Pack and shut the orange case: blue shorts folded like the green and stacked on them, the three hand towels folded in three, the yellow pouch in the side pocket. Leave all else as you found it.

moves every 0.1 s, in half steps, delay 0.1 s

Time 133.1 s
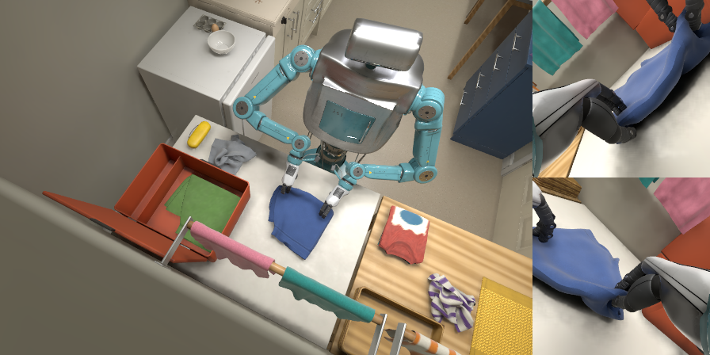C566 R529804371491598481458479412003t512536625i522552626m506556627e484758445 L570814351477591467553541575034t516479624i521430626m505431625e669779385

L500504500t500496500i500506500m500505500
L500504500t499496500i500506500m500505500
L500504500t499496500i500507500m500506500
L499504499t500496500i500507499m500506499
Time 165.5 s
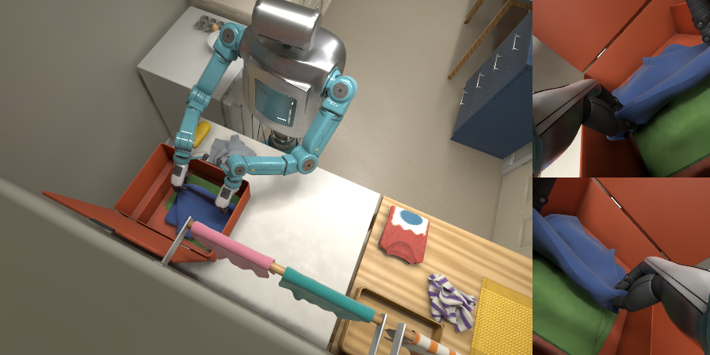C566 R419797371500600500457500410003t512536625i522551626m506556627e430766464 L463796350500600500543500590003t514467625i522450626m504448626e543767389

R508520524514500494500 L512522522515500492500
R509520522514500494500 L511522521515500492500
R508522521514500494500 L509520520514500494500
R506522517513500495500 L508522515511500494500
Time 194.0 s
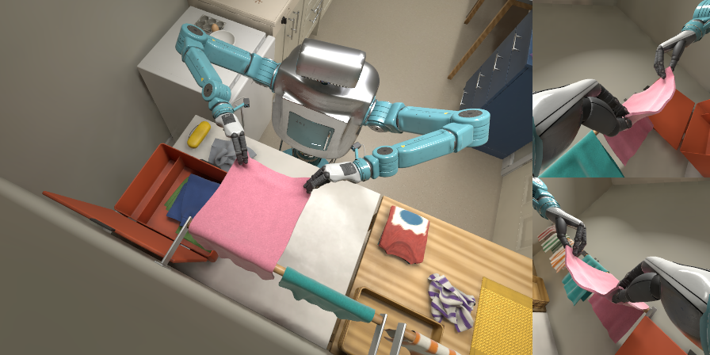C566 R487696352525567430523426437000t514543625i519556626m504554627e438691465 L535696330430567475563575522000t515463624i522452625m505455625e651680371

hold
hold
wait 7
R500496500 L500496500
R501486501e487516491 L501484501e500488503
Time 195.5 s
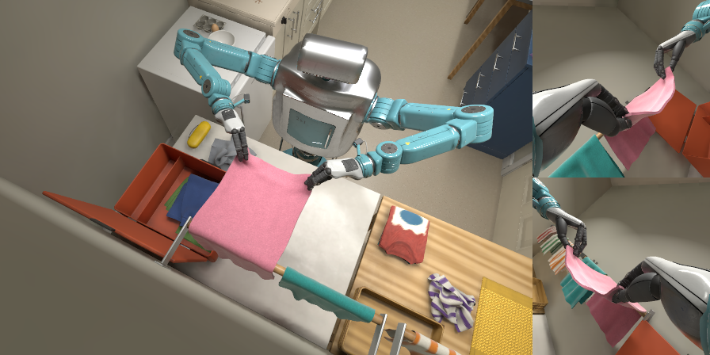C566 R488688353525567430523425437000t514543625i519556626m504554627e435694461 L535688330430567475563575522000t515463624i522452625m505455625e651672373

R500456500e497490486 L501456499e499456504
R500456500e498486487 L500458497e499458501
R500456500e500486486 L499458499e499458501
R499458499e500488486 L499458499e499458501
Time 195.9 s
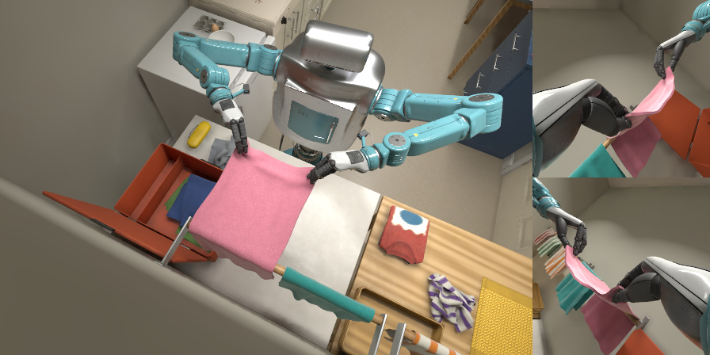C566 R488678353525567430523426437000t514543625i519556626m504554627e434691458 L535678330430567475563575522000t515463624i522452625m505455625e651663374

R497462497e501492482 L500460497e499458501
R498468496e501498482 L499466499e500464497
R500482497e501512479 L499482499e501478493
Re499518483
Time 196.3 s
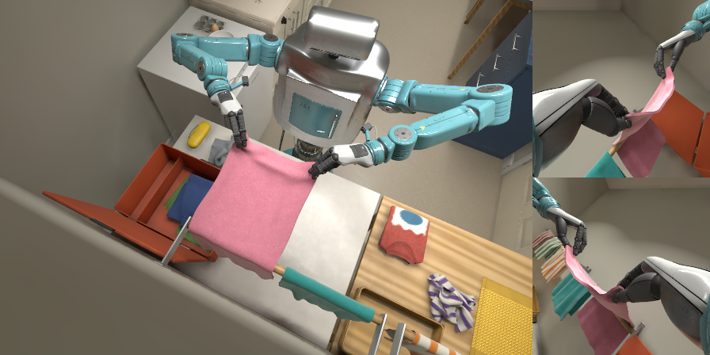C566 R488671352525567430523426437000t514543625i519556626m504554627e434691454 L535671330430567475563575522000t515463624i522452625m505455625e650656373

R499502499 L500502497
hold
hold
hold
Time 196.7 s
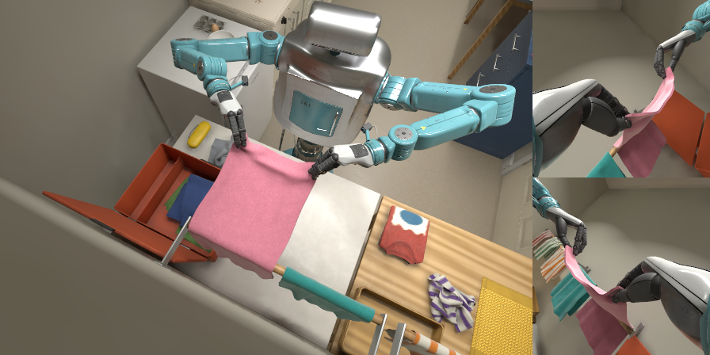C566 R487671352525567430523425437000t514543625i519556626m504554627e434693453 L535671330430567475563575522000t515463624i522452625m505455625e650656372

hold
B497500500
B489503500
B476507500
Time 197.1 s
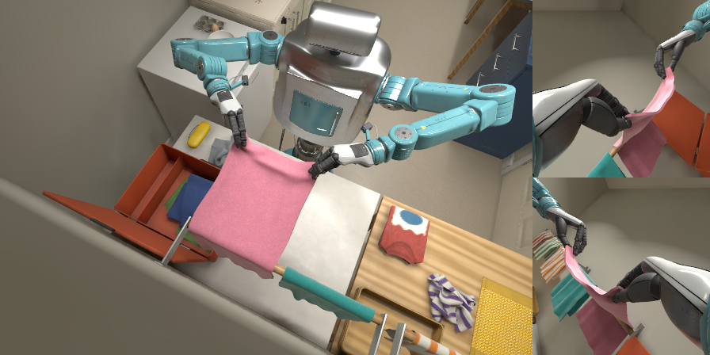C566 R488671352525567430523426437000t514543625i519556626m504554627e435692454 L535671330430567475563574522000t515463624i522452625m505455625e652656374

R506496505500500500500 B463511499
B452514499
B445516499
B442517500
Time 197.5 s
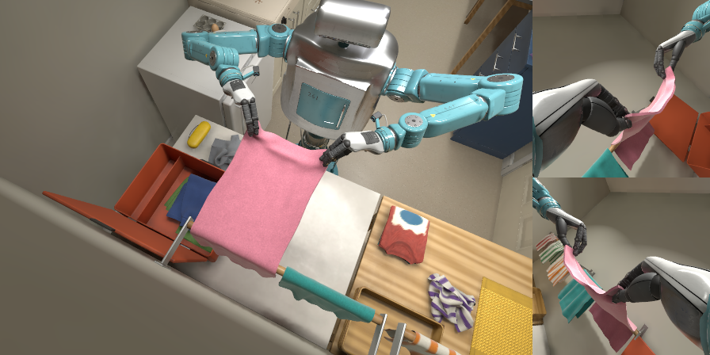C566 R500671366525567430523426437000t514543625i519556626m504554627e449692470 L547671344430567475563575522000t515463624i522452625m505455625e665656389

B442516500
B445515499
B452514499
B461512500
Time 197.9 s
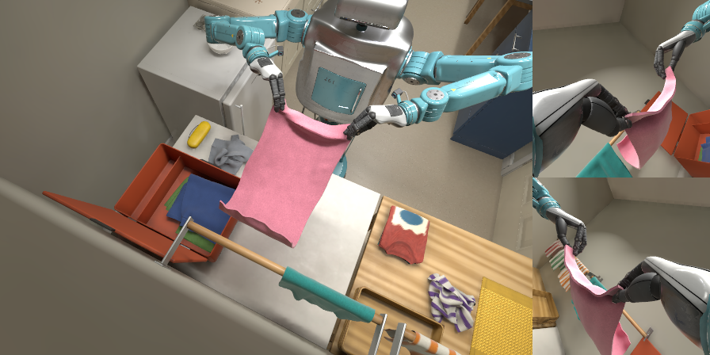C566 R517671386525567430523425437000t514543625i519556626m504554627e465692489 L564671364430567475563575522000t515463624i522452625m505455625e681656407

B473508500
B486504500
hold
hold
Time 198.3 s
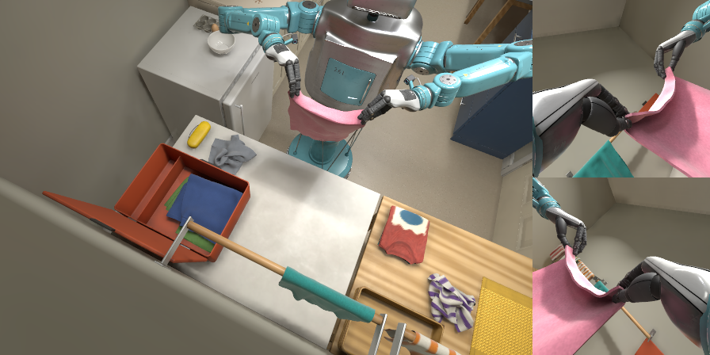C566 R524670394525567430523425437000t514543625i519556626m504554627e471692495 L571670372430566475563575522000t515463624i522452625m505455625e687656413

hold
hold
hold
hold
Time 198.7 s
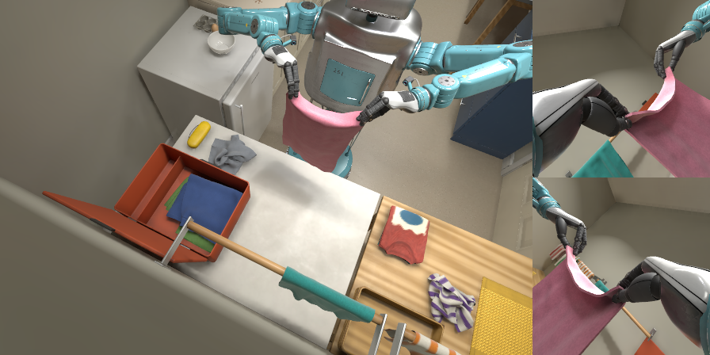C566 R524671393525567430522426437000t514543625i519556626m504554627e470692494 L571671371430567475563575522000t515463624i522452625m505455625e686656413

hold
hold
hold
hold
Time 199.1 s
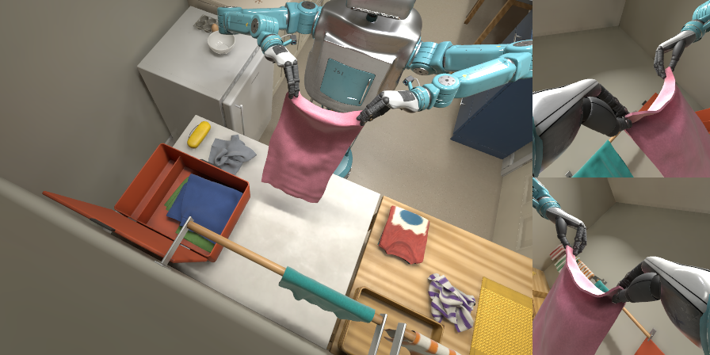C566 R523671393525567430522426437000t514543625i519556626m504554627e471692494 L570671371430567475563575522000t515463624i522452625m505455625e686656413

hold
hold
hold
hold
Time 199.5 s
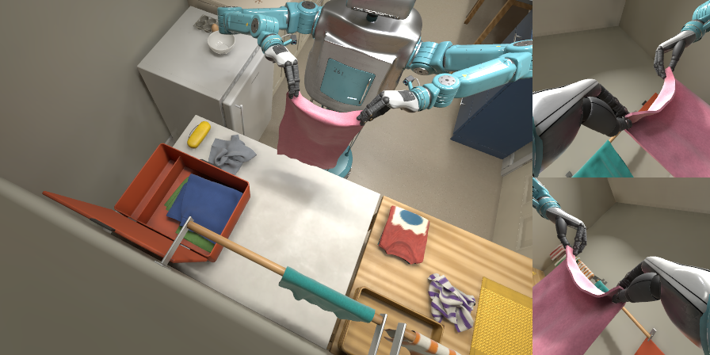C566 R524671393525567430522426437000t514543625i519556626m504554627e471692494 L570671371430567475563575522000t515463624i522452625m505455625e686656413

hold
hold
hold
hold
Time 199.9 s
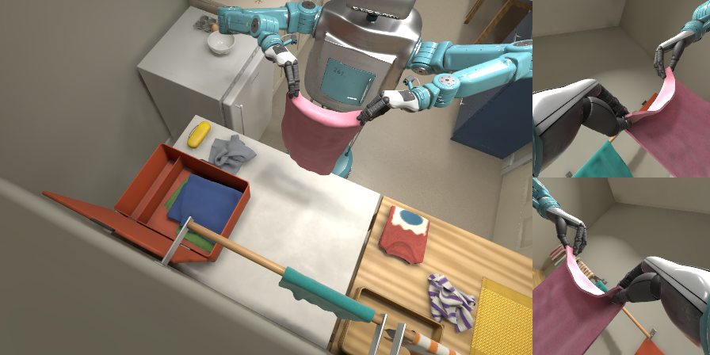C566 R524671393525567430522426437000t514543625i519556626m504554627e471692494 L571671371430567475563575522000t515463624i522452625m505455625e686656413

hold
hold
hold
hold
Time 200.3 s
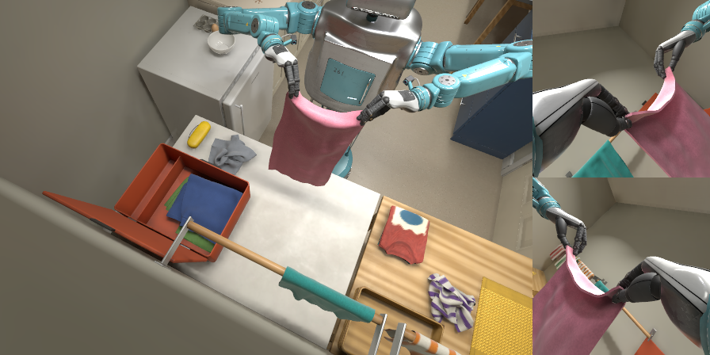C566 R524671393525567430522426437000t514543625i519556626m504554627e471692494 L571671371430567475563575522000t515463624i522452625m505455625e686656413

hold
hold
hold
hold
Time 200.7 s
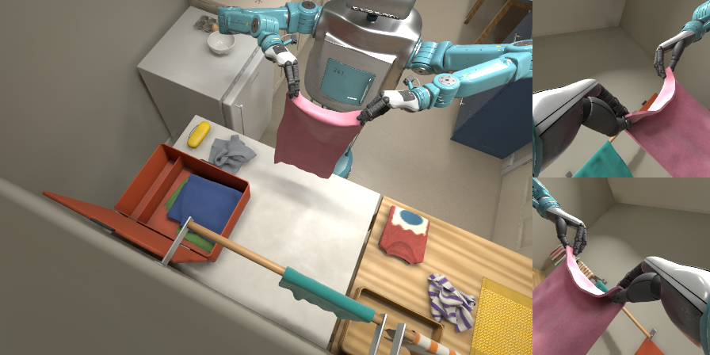C566 R524671393525567430522426437000t514543625i519556626m504554627e471692494 L571671371430567475563575522000t515463624i522452625m505455625e686656413

hold
hold
hold
hold
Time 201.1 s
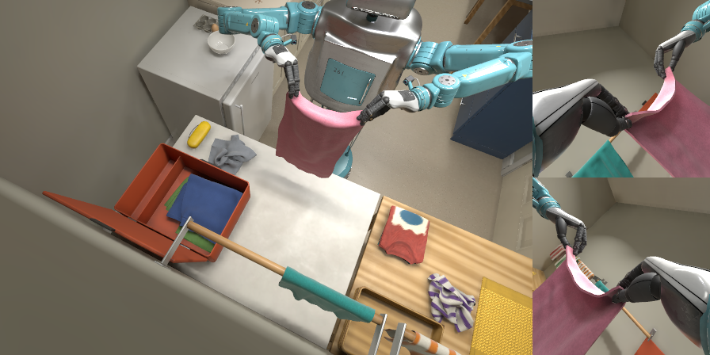C566 R524671393525567430522426437000t514543625i519556626m504554627e471692494 L571671371430567475563575522000t515463624i522452625m505455625e686656413

hold
hold
hold
hold
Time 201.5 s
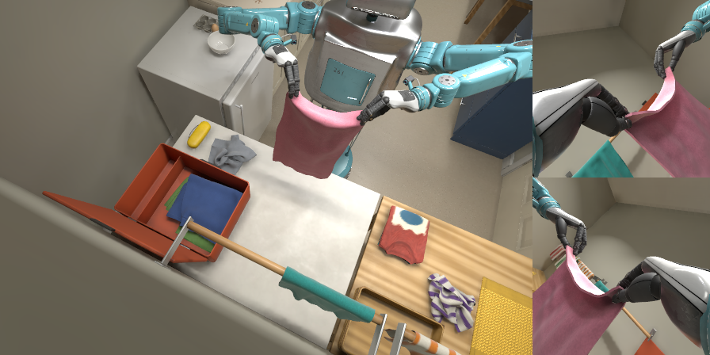C566 R524671393525567430522426437000t514543625i519556626m504554627e471692494 L571671371430567475563575522000t515463624i522452625m505455625e686656413

hold
B495500500
B482500501
B469500502
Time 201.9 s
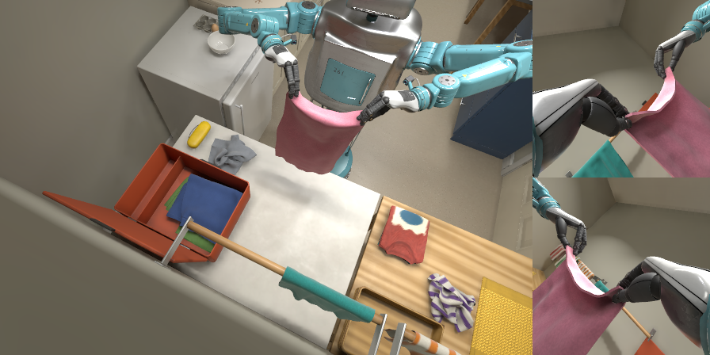C566 R524671394525567430522426437000t514543625i519556626m504554627e472692497 L571671371430567475563574522000t515463624i522452625m505455625e688656416

B463500502
B468500501
B483500500
hold
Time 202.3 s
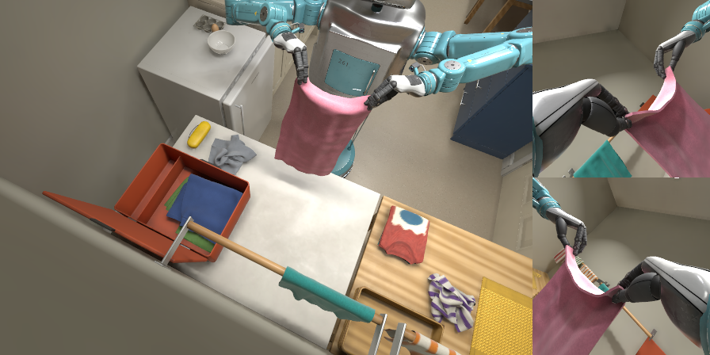C566 R531670408525566430523425438000t514543625i519556626m504554627e477692508 L579670386430566474563575522000t515463624i522452625m505455625e694656428

hold
hold
hold
hold
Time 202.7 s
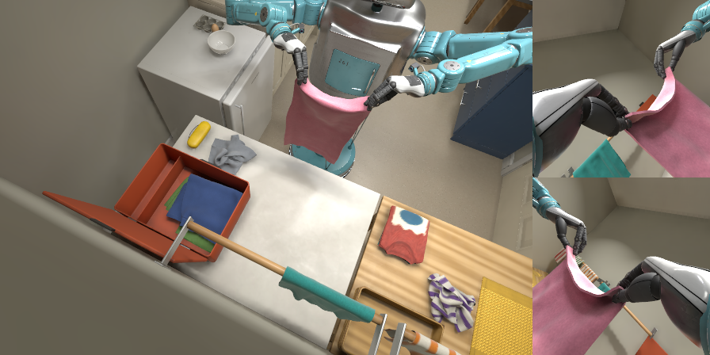C566 R530671406525567430523426437000t514543625i519556626m504554627e477692507 L578671384430567475563575522000t515463624i522452625m505455625e693656427

hold
hold
hold
hold
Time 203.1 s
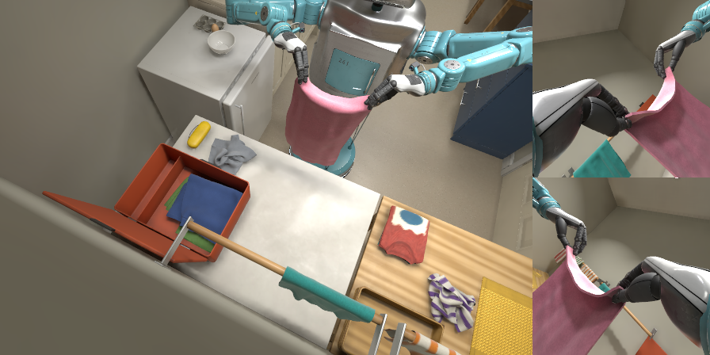C566 R530671406525567430523426437000t514543625i519556626m504554627e477692507 L578671384430567475563575522000t515463624i522452625m505455625e693656427

hold
R505512513501498501500 L506512511501502499500
R508522527504494501500 L514522524501506496500
R511526535504492501500 L519526532501508496500
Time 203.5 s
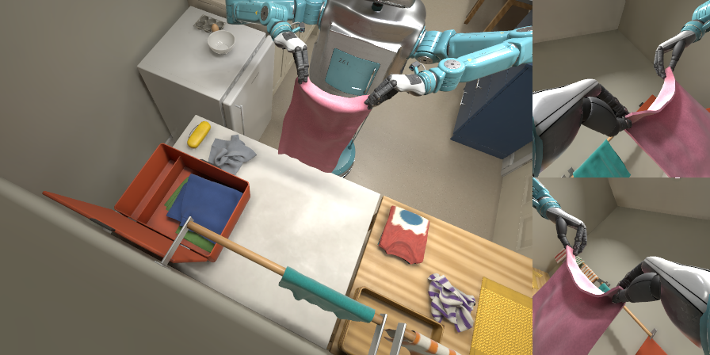C566 R531672408526567431524426437000t514543625i519556626m504554627e477693510 L578672386430567476564574522000t515463624i522452625m505455625e695657428

R511526535504492501500 L519526532501508496500
R511528535504494501500 L518528531501508496500
R511528535504494501500 L517526529501508496500
R510526534504492501500 L518526531501506496500
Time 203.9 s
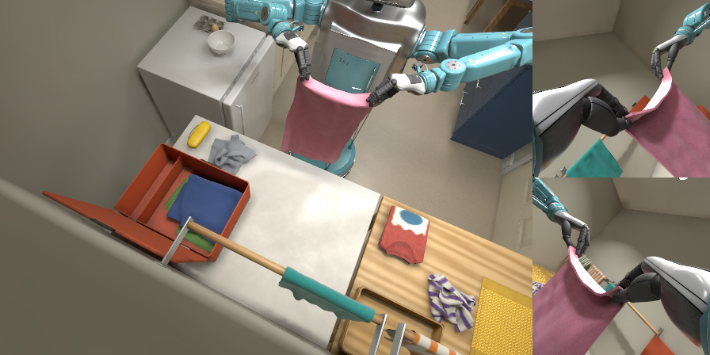C566 R534678416528570434527428436000t514543625i519556626m504554627e475696516 L582678393431569480567572518000t515463624i522452625m505455625e700659430

R510524534504492501500 L518526531501506496500
R511526535504492501500 L518528531501508496500
R511528535504492501500 L518528531503508494500
R510526534503494503500 L518526531503508494500
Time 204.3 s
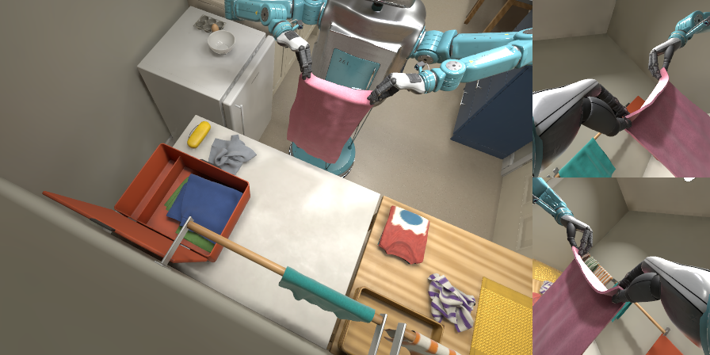C566 R536684423531571437532430436000t514543625i519556626m504554627e474698522 L586684399432571484570570516000t515463624i522452625m505455625e704661432

R510528531503494503500 L515528528501506496500
R508534524504494501500 L512534519500506497500
R503540514 L509540511
R500542508 L507542507501502499500
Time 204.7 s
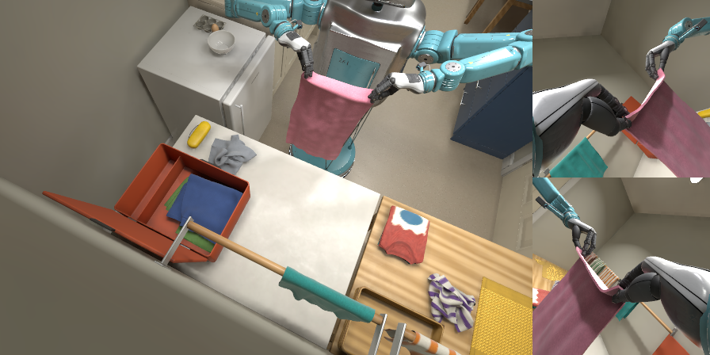C566 R538690429533573440535432436000t514543625i519556626m504554627e474700527 L589690404433573488572568513000t515462624i522452625m505455625e707665432

R500542508501498501500 L504542507
R502544510 L504544507500502497500
R500544508 L506544505
R502544507501500501500 L506544505500502497500
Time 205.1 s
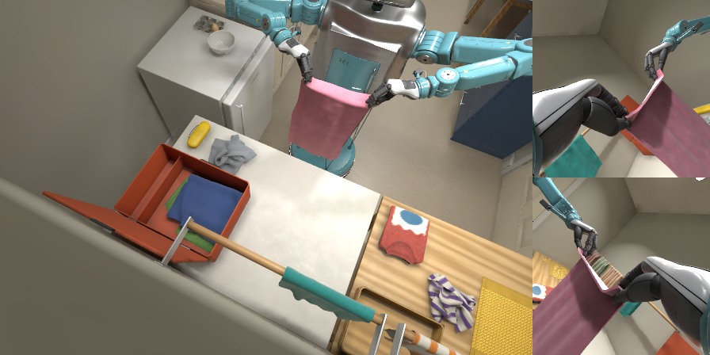C566 R539699431534573441536432436000t514543625i519556626m504554627e474703531 L590699406433574489573568512000t515462624i522452625m505455625e709672429

R502544507501498501500 L506542505
R500544508 L506544505
R500540508 L506540505500502500500
R500526506501500501500 L504526504
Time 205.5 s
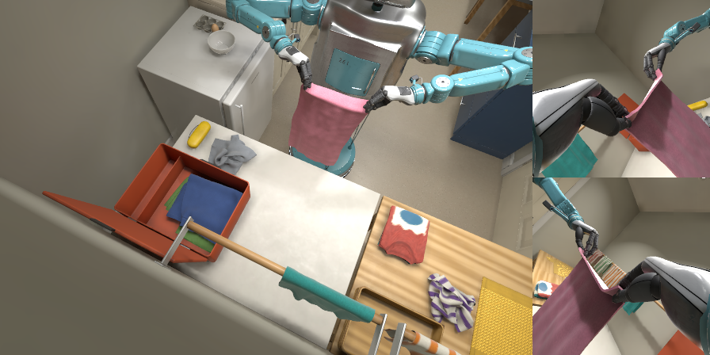C566 R540708432534574442537433436000t514543625i519556626m504554627e474705534 L591708408434574490573567512000t515462624i522452625m505455625e711679426

hold
hold
hold
R496500499 L501500496
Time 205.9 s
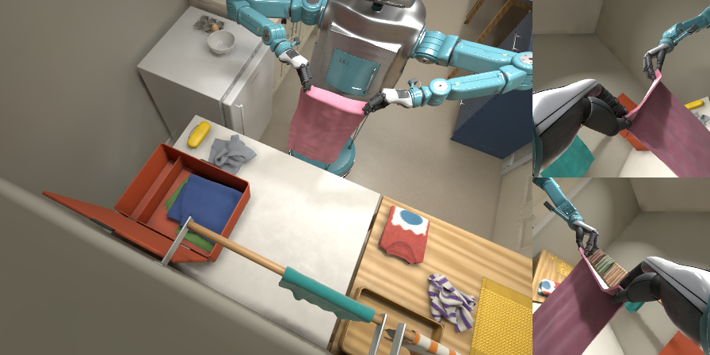C566 R540710433534574442538433436000t514543625i519556626m504554627e474705534 L591710409433574490573567511000t515462624i522452625m505455625e711680426

R496510499e500520497 L500510494e499508499
R494526497e498548493 L500526494e498526496
R496544496e498568490 L500544494501500499500e500546494
R496550496e498574490 L500550494e501556493
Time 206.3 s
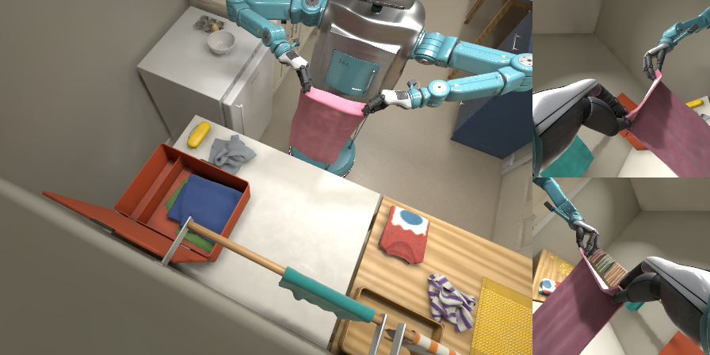C566 R540714433534574443538433436000t514543625i519556626m504554627e474714533 L591714408434574490573567511000t515462624i522452625m505455625e711686425

R497550500e498574493 L500550497e503558491
R499540501e498568493 L501540499e503550494
R499524501e498556490 L503526500e503536500
Re500534492 L503508500e502518504
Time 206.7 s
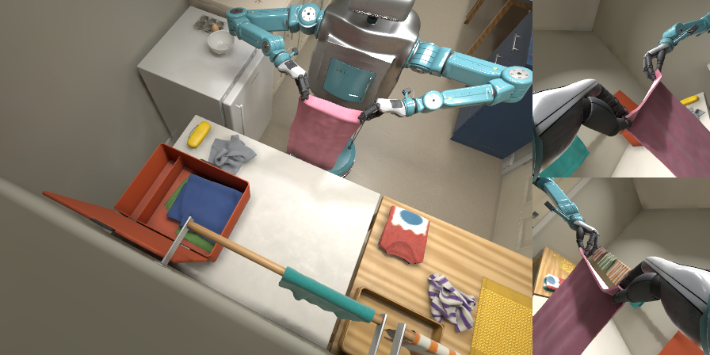C566 R540724433534574443538433436000t514543625i519556626m504554627e474728531 L591723408434574491574567511000t515462624i522452625m505455625e712697424

Le501506501
Le500500500
R496500502 Le500498500
L500502497
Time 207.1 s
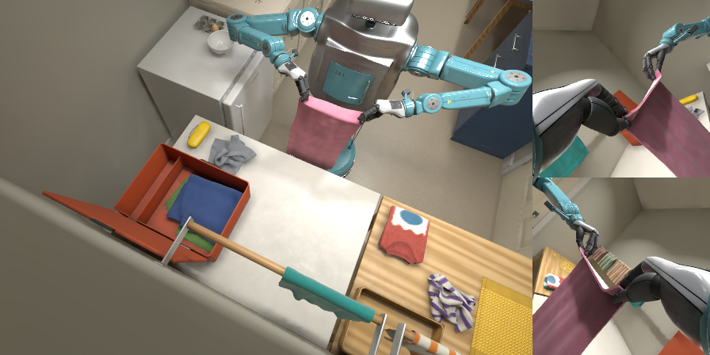C566 R540724433534574442538433436000t514543625i519556626m504554627e474729530 L591724409434574491574567511000t515462624i522452625m505455625e712698424

hold
hold
hold
hold
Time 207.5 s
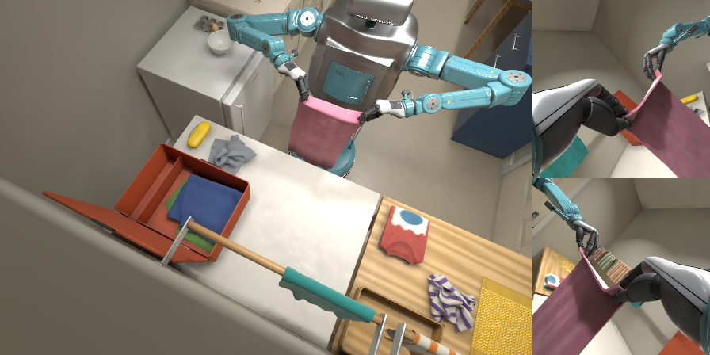C566 R540724433534574442538433436000t514543625i519556626m504554627e474729531 L591724409434574491574567511000t515462624i522452625m505455625e712698424

hold
hold
hold
hold
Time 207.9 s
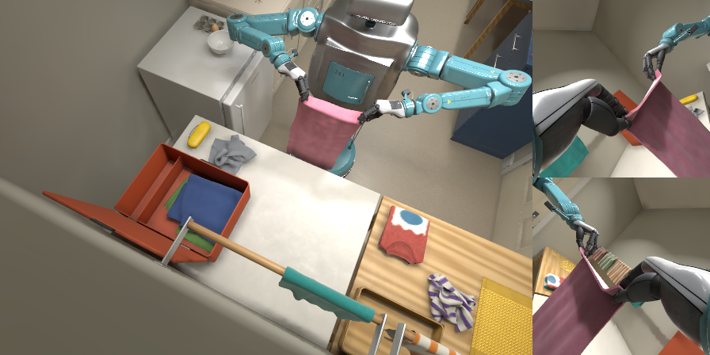C566 R540724433534574442538433436000t514543625i519556626m504554627e474729531 L591724409434574491574567511000t515462624i522452625m505455625e712698424

hold
hold
hold
hold
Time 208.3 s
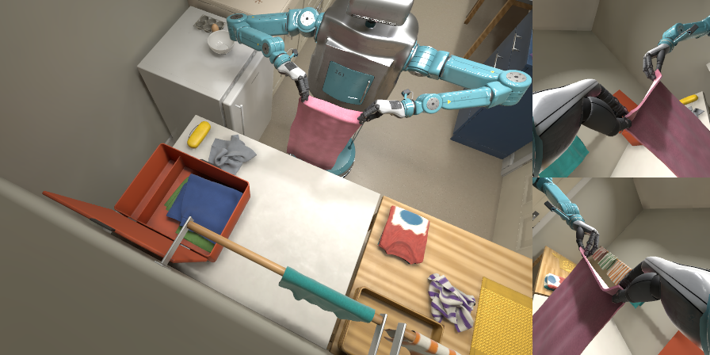C566 R540724433534574442538433436000t514543625i519556626m504554627e474729531 L591724409434574491574567511000t515462624i522452625m505455625e712698424

hold
hold
hold
hold
hold
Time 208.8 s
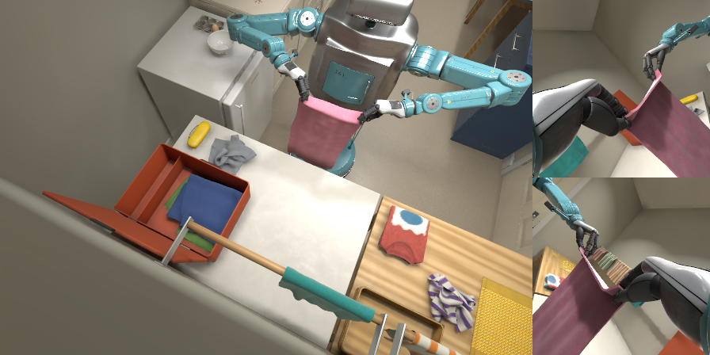C566 R540724433534574442538433436000t514543625i519556626m504554627e474729531 L591724409434574491574567511000t515462624i522452625m505455625e712698424

hold
hold
hold
R496500496 L500500494
R489502482 L492504482499498499500
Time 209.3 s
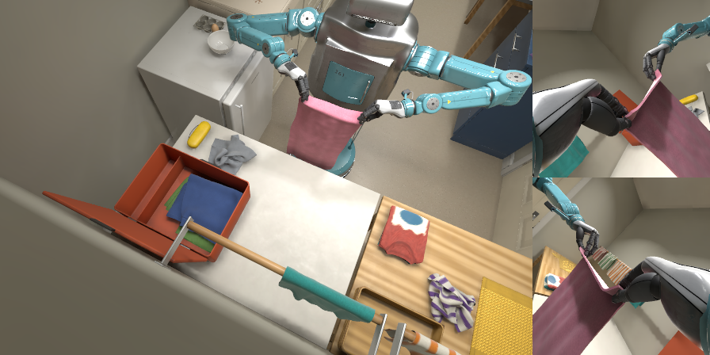C566 R540724433534574442538433436000t514543625i519556626m504554627e474729530 L591724409434574491574567511000t515462624i522452625m505455625e712698424

R481506468500504500500 L483508465499496499500
R476510458 L479512455500496500500
R476510458501506501500 L480510454500496500500
R477508457 L482510455499496501500
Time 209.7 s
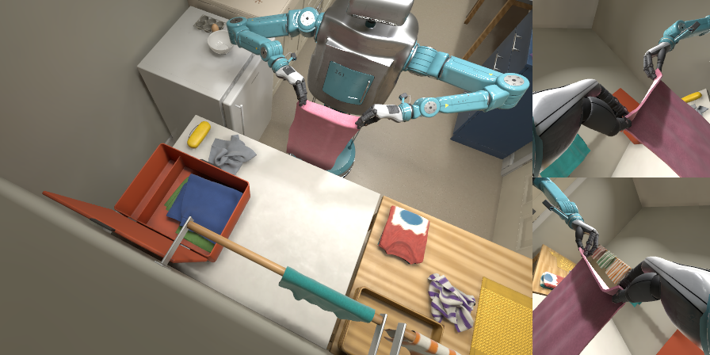C566 R537726427534574442537433435000t514543625i519556626m504554627e474732525 L588726402434574489573567512000t515462624i522452625m505455625e707699419

R476510458499506501500 L480510457499494501500
R477522460 L482522458500494500500
R479532464500506500500 L485530461499494499500
R482536467500506500500 L487536464
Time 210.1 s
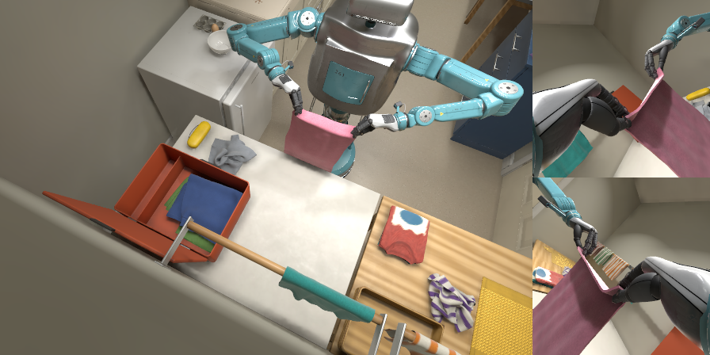C566 R533729418532574441535433435000t514543625i519556626m504554627e475736520 L584729394434574487573567514000t515462624i522452625m505455625e703703414

R482536467 L486536465500496500500
R482538467501506501500 L486538465500494500500
R479538467501506501500 L486538462500494500500
R479536467500506500500 L487538464500494500500
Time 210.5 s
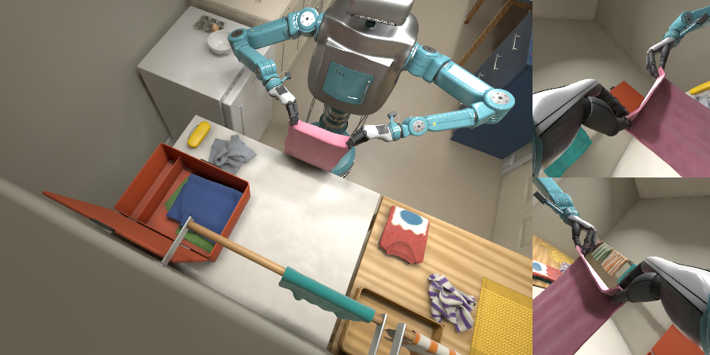C566 R530737412530575441533434433000t514543625i519556626m504554627e476740517 L581737387435574485573567516000t515462624i522452625m505455625e699710410

R480538465499506501500 L487536464500494500500
R482538467499506501500 L487538464500494500500
R479538467500506500500 L486538462500494500500
R479538467500506500500 L486538462500494500500
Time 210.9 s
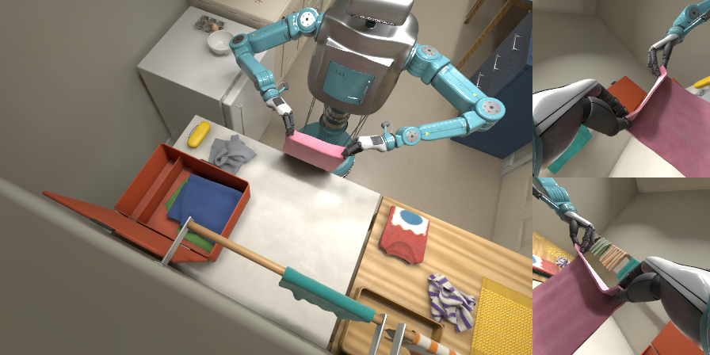C566 R527744405528574439531433433000t514543625i520556626m504554627e478744514 L577744380435574484572567518000t515462624i522452625m505455625e695717407

R482538467 L487536464499494499500
R482538467501506501500 L487536464499494499500
R479538467501506501500 L487538464500494500500
R479538467 L487538464
